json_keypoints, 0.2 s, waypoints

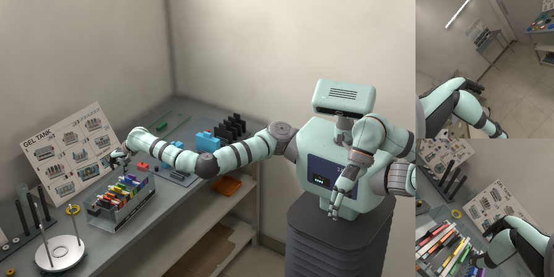R 420 -732 1054, 2 -8 -100, 16 -98 8, 28, tips 12 11 105, 12 67 105, 5 36 62. L 454 188 1352, 0 0 -100, -100 0 0, 81, tips 13 10 103, 18 -89 104, 3 -90 105. Base. Camera 1420 576 2203, -64 -55 -54, -62 78 -4
{"right": {"points": [417.8, -722.3, 1173.2, 416.6, -708.0, 1051.7, 424.1, -755.2, 1055.5], "thumb": [12.1, 10.9, 104.7], "index": [12.4, 66.8, 105.4], "middle": [5.1, 36.2, 62.0]}, "left": {"points": [453.7, 188.0, 1471.7, 403.6, 188.1, 1351.6, 504.2, 188.2, 1351.8], "thumb": [12.7, 10.3, 103.3], "index": [17.8, -89.0, 104.3], "middle": [3.5, -89.5, 105.2]}, "base": [0.0, 0.0, 0.000]}

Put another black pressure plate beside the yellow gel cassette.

{"right": {"points": [319.8, -715.7, 1181.4, 317.7, -702.0, 1059.8, 325.8, -749.7, 1064.0], "thumb": [12.3, 10.7, 104.7], "index": [12.4, 66.5, 105.4], "middle": [5.1, 36.2, 62.2]}, "left": {"points": [453.9, 187.5, 1471.8, 403.6, 187.3, 1351.8, 504.2, 187.5, 1351.8]}, "base": [-0.3, 0.8, 0.000]}
